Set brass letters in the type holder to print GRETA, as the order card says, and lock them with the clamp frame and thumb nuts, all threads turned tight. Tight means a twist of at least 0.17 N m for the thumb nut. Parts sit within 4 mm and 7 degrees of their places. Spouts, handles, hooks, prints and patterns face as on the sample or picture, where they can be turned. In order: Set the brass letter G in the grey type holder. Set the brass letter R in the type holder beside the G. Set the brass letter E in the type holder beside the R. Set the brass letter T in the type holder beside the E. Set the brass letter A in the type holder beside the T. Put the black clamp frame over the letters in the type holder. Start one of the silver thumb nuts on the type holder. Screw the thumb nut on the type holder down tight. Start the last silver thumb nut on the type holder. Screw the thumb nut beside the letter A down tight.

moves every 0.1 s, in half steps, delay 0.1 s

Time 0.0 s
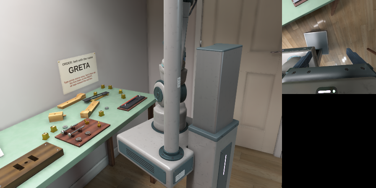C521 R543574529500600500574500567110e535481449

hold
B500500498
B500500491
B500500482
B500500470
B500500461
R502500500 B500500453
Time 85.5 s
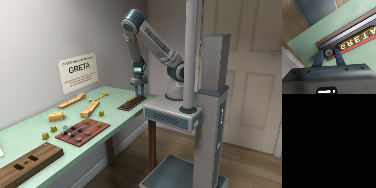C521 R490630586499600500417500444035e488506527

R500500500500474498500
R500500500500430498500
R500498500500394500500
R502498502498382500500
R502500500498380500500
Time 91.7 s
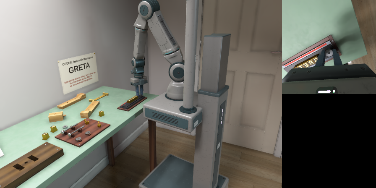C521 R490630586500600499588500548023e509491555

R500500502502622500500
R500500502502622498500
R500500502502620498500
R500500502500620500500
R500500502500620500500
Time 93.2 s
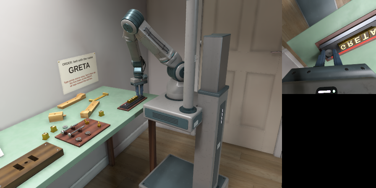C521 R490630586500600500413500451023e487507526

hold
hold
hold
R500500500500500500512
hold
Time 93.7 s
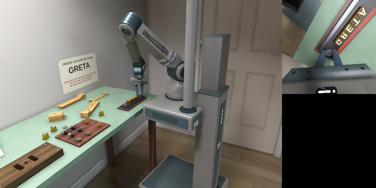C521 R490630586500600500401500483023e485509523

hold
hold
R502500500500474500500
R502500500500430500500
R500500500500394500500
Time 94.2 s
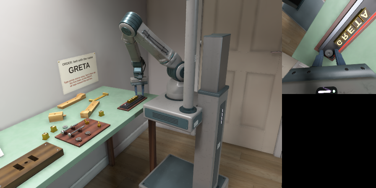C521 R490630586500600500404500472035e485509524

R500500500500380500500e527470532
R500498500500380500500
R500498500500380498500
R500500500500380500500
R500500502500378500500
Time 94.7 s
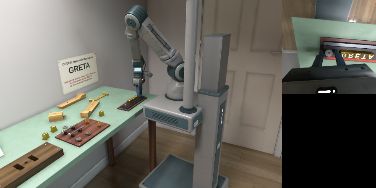C521 R490630586500600501474501404035e492501532

R502500500498378500500
R500500500498378500500
R500500500500380500500
R500500502500380500500
R500498500500380500500e522486530
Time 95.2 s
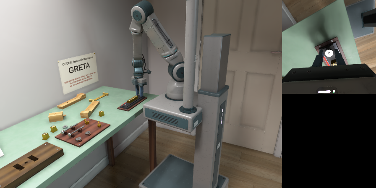C521 R490630586500600500571500429035e500495543

R500500500500380500500
R500500500500380500500
R500500500498380500500
R500500500498380500500
R500500500500380500500
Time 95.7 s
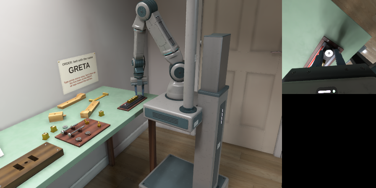C521 R490630586500600500597500525035e506492552

R502500500500378500500
R502500500500378500500
R500500500500380500500
R500500500500380500500
R500500500500380500500
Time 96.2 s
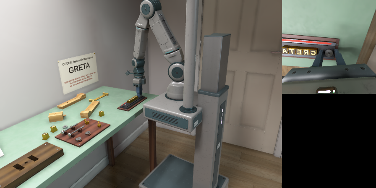C521 R490630586500600500526500597035e512490559

R500500500500380500500e515500517
R500500500500380500500
R500500500500380498500
R500498502500380500500
R500500500500380500500
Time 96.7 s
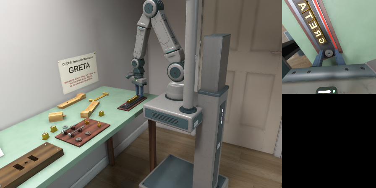C521 R490630586500600500429500571035e516490565

R500500500500380500500
R500500500500380500500
R500500500498380500500
R502500500498380500500
R500500500500380500500
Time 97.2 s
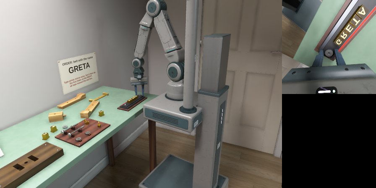C521 R490630586500600500403500474035e521490571

R500500500500380500500e514502521
R500500500500406500500
R500500500500450500500
R500500500
hold
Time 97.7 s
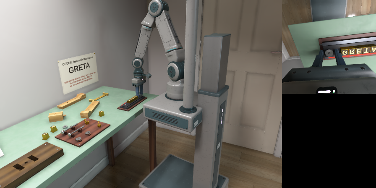C521 R490630586500600500447500415035e524490576

R500500500500500500465
hold
hold
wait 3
R500500500500546500500
R500500500500590500500
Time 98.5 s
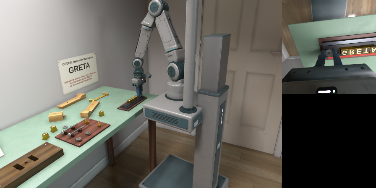C521 R490630586500600500447500415023e524490576

R500500500500614500500
R500500500500614500500
R500500500500614500500
R500500500500616500500
R500500500500616500500
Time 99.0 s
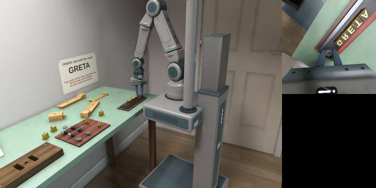C521 R490630586500600500401500487023e521490571

R500500500500614500500
R500500500502614500500
R500500500502614500500
R500500500500616500500e478502472
R500500500500616500500
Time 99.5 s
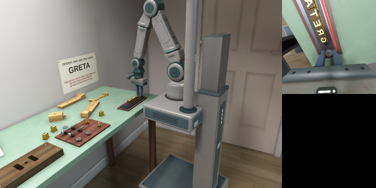C521 R490630586500600500436500577023e517490566

R500500500500614500500
R500500500500614500500
R500500500500614500500
R500500500500614500500
R500500500500614500500
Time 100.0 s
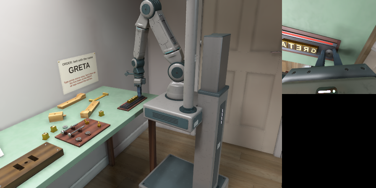C521 R490630586500600500539500592022e511490558

R500500500500616500500
R500500500500616500500
R500500500500614500500
R500500500502614500500e473510464
R500500500502614500500
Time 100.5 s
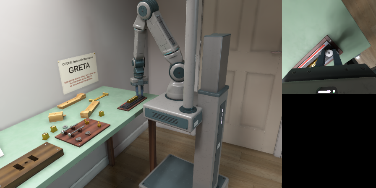C521 R490630586500600500596500527022e507491553

R500500500500616500500
R500500500500616500500
R500500500500614500500
R500500500500614500500
R500500500500614500500e467522456
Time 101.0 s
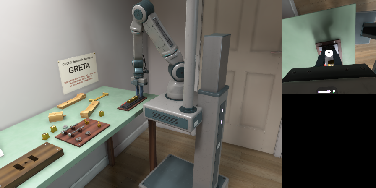C521 R490630586500600500575500433023e501494545

R500500500500616498500
R500500500500616498500
R500500500500614500500
R500500500502614500500
R500500500502616500500
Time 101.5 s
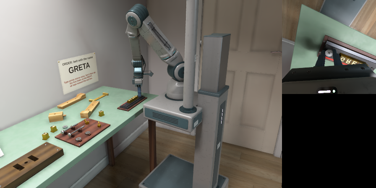C521 R490630586500600500485500401023e493500535

R500500500500618500500
R502500500500612500500
R500500500500574500500e478526474
R500502500500532500500
hold
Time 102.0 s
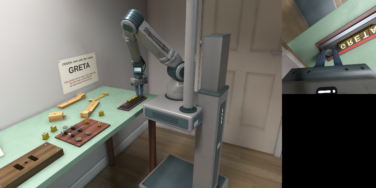C521 R490630586500600500414500449023e487507526

hold
R500502498500502500520
hold
hold
hold
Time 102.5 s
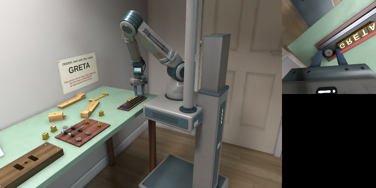C521 R490630586500600500412500452042e486507526

hold
hold
R500486502500488500500
R498470500500472500500
R489448489500446500500
R474440474500426500500
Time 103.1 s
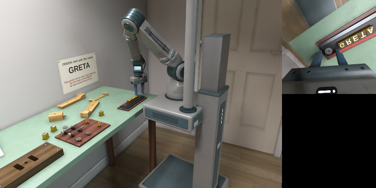C521 R489625585500600500423500437042e492503524

R448456452500420500500
R429484433500426498500
R416502420500430498500
R414504418500434500500
R414504418498434502500
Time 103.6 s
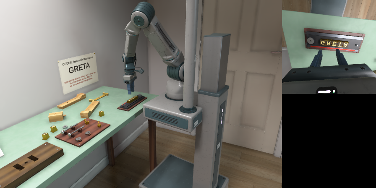C521 R474620571501600501471501404042e501499516

R412504419498434500500
R412504419500434500500e495518466
R414504420500436500500e491522467
R414506420500436500500
R414506420498434500500
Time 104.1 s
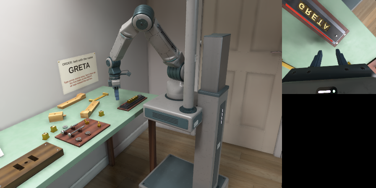C521 R453621550501600501527500404042e501502507

R414504418498434502500
R414504418498434502500
R414504418500434500500
R412504421500434500500
R414504420498434500500e467540482
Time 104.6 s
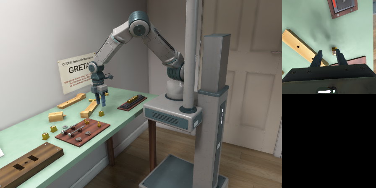C521 R431622530501600501576500435042e496509502

R414504420498436500500e465544485
R414506418500436500500
R412506419500434500500
R414504420498434500500
R414504422498436500500
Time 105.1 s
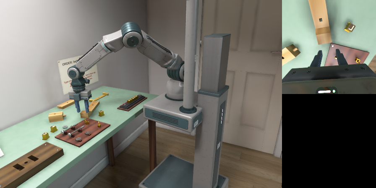C521 R409623509501600501599499486042e486520499

R422504428498440502500
R431504435500448502500
R448502452500462502500
R465502467498474500500
R481500483498486500500
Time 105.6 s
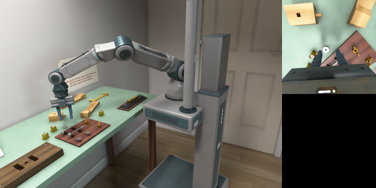C521 R392624493500600501595500530042e475535500

R489500493500492500500
R496500496
hold
hold
hold
R502510498
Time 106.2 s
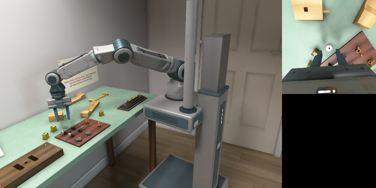C521 R390624492500600501594499535042e473539501

R502524498498500500500
R504538498
R502544500
R500540500
R500532500
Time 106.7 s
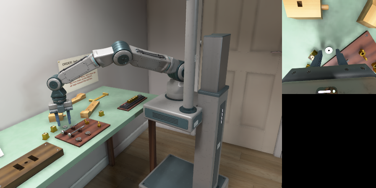C521 R391632491500600500594500535042e472541500

R500518500
R500508500
R500504500
R500504502
hold
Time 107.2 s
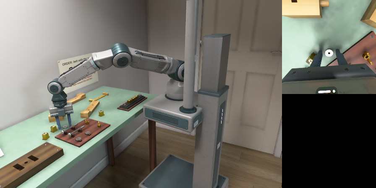C521 R390636491500600500594500535042e471544500

hold
hold
R500500500500500500460
R500500500500500500460
R500500500500500500460
R500498500500500500490
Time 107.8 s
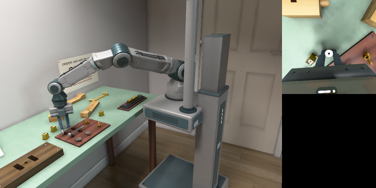C521 R391636491500600500594500535023e471544500

R500498500500500500490
R500500500500500500490
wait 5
R502486500e507494491
R502468502e510484495
R506438504500494502500
R515418511500484500500
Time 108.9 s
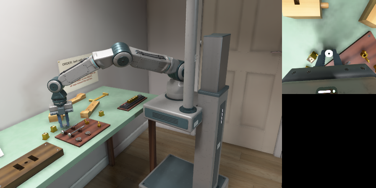C521 R391632491500600500594500535023e472543499

R540424527500458500500
R566450545500432498500
R585478558500414498500
R589492561500406498500
R589502561500404498500
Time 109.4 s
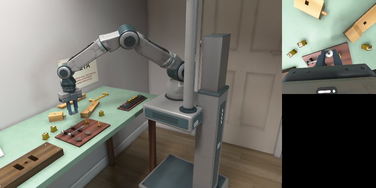C521 R407619502500600500559501581023e484518506

R589502561500404500500e542430547
R589502561500406500500e542436551
R589500561502406498500
R589502561502406498500
R589502561500404498500
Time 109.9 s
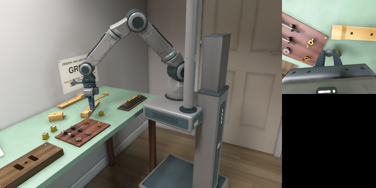C521 R426620516500600500489500599023e492505517

R589502559500404498500
R587500562500406498500
R589502559500406500500
R589502561500406500500
R589502561500404498500
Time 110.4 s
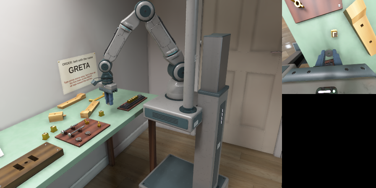C521 R449620531499600500419500559023e503494533

R585502560500406498500
R574506551500416498500
R559512540500428500500
R536520523500448500500e503500514
R517524511500464500500
